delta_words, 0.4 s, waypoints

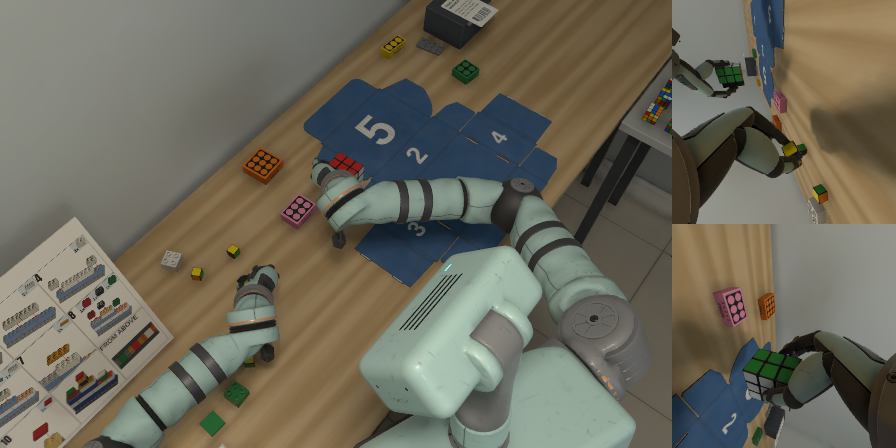R 3 1048 770, 44 71 55, -78 0 62, 50, tips 11 11 104, 21 73 105, 6 74 105. L -172 1122 592, -56 70 43, -59 2 -81, 7, tips 13 -24 104, 13 -50 105, 5 -37 53. Base. Camera 1185, -1 84 54, 100 1 0

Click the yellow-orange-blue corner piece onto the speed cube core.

R left 4 down 6 near 4 tipaway 0 close 15t505543483i498477497m499475493 L left 4 tipaway 0 close 7t501490497i502510496m500500501 B500500500
